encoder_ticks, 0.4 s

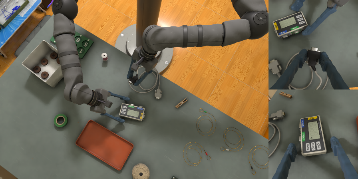R joints 69 13 -76 39 -86 75 -99, 697 -8 28, 3 71 -70, 100 -4 0, 88. L joints 84 30 -98 109 -143 76 -149, 558 16 87, 41 -24 -88, -57 -82 -4, 31. Camera 826 69 989, -24 -5 -97, -19 98 0
2834,2197,1184,2489,1069,2901,921,88,3009,2386,934,3292,417,2910,358,31

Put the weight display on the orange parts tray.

2829,2199,1186,2491,1069,2892,927,48,3009,2387,934,3292,417,2910,358,22
